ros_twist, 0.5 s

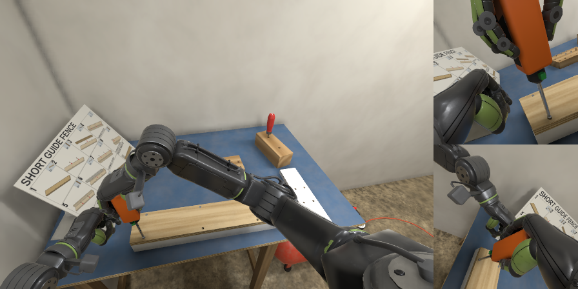R 448 29 1015, 4 0 -100, 43 90 2, 34, tips 4 21 123, 23 68 125, 5 72 125, -12 77 122, -28 68 109. L 506 74 909, 31 -47 -83, -85 26 -46, 0, tips 21 -44 80, 17 -48 124, 6 -44 75, -10 -40 66, -22 -38 59. Base. Camera 96 -38 1448, 70 -36 -63, -45 -89 0

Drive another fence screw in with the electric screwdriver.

right_twist: {linear: {x: -0.001, y: 0.000, z: -0.004}, angular: {x: 0.00, y: 0.00, z: 0.00}}
right_gripper: {position: 0.020}
right_thumb: {thumb_x: 0.000, thumb_y: 0.000, thumb_z: 0.000}
right_index: {index_x: 0.000, index_y: 0.000, index_z: 0.000}
right_middle: {middle_x: 0.000, middle_y: 0.000, middle_z: 0.000}
right_ring: {ring_x: 0.000, ring_y: 0.000, ring_z: 0.000}
right_little: {little_x: 0.000, little_y: 0.000, little_z: 0.000}
left_twist: {linear: {x: 0.000, y: 0.000, z: 0.000}, angular: {x: 0.00, y: 0.00, z: 0.00}}
left_gripper: {position: 0.000}
left_thumb: {thumb_x: 0.000, thumb_y: 0.000, thumb_z: 0.000}
left_index: {index_x: 0.000, index_y: 0.000, index_z: 0.000}
left_middle: {middle_x: 0.000, middle_y: 0.000, middle_z: 0.000}
left_ring: {ring_x: 0.000, ring_y: 0.000, ring_z: 0.000}
left_little: {little_x: 0.000, little_y: 0.000, little_z: 0.000}
cmd_vel: {linear: {x: 0.000, y: 0.000}, angular: {z: 0.000}}
